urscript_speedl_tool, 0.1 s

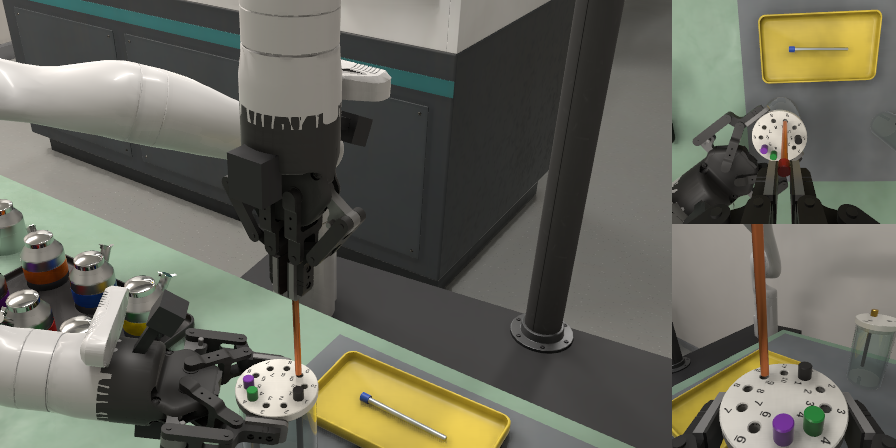R -60 484 505, 99 17 1, 1 0 -100, 74. L -38 349 516, -3 100 -2, 81 1 -58, 9. Camera 1431, 0 51 86, 100 0 0

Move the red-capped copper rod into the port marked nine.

speedl(in_tool([0.000, 0.000, 0.000, 0.00, 0.00, 0.00]), a=5) # right
rq_move(90) # right
speedl(in_tool([0.007, 0.002, 0.015, 0.00, 0.00, 0.00]), a=5) # left
rq_move(254) # left
